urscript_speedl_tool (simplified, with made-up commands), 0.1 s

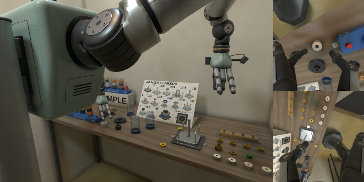R 339 151 652, 0 100 -1, -21 -1 -98, 56, tips 0 -38 145, 23 101 131, 0 35 147, -23 102 129. L -244 397 1014, 1 100 -4, -48 4 88, 61, tips 0 40 145, 23 -100 131, 0 -39 147, -23 -102 129. Base. Camera 1291, -1 22 97, 100 3 0

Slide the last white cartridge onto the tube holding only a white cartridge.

right: speedl(in_tool([0.000, 0.000, 0.000, 0.00, 0.00, 0.00]), a=5)
right: rq_move(142)
right: set_thumb([0.000, 0.000, 0.000])
right: set_index([0.000, 0.000, 0.000])
right: set_middle([0.000, 0.000, 0.000])
right: set_ring([0.000, 0.000, 0.000])
left: speedl(in_tool([0.004, -0.001, 0.000, -0.04, 0.05, 0.11]), a=5)
left: rq_move(130)
left: set_thumb([0.000, 0.000, 0.000])
left: set_index([0.000, 0.000, 0.000])
left: set_middle([0.000, 0.000, 0.000])
left: set_ring([0.000, 0.000, 0.000])
set_base([0.000, 0.000, 0.00])
